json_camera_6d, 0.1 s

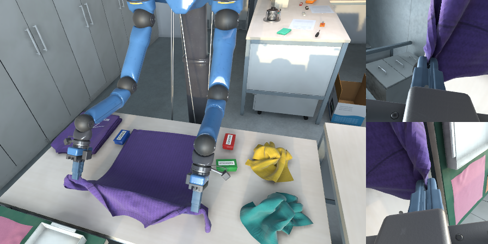R -442 225 995, -15 99 1, -30 -4 -95, 3. L 44 301 841, -15 99 1, 29 3 96, 2. Base. Camera 1713, -8 -77 -63
{"right": {"position": [-0.442, 0.225, 0.995], "rotation": [0.944, 0.142, -0.298, -0.295, -0.037, -0.955], "gripper": 0.003}, "left": {"position": [0.044, 0.301, 0.841], "rotation": [-0.945, -0.144, 0.295, 0.294, 0.030, 0.955], "gripper": 0.002}, "base": [0.000, 0.000, 0.000]}

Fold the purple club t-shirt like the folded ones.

{"right": {"position": [-0.448, 0.214, 0.991], "rotation": [0.944, 0.142, -0.297, -0.290, -0.071, -0.954], "gripper": 0.001}, "left": {"position": [0.047, 0.295, 0.829], "rotation": [-0.945, -0.144, 0.295, 0.288, 0.065, 0.955], "gripper": 0.000}, "base": [0.000, 0.000, 0.000]}
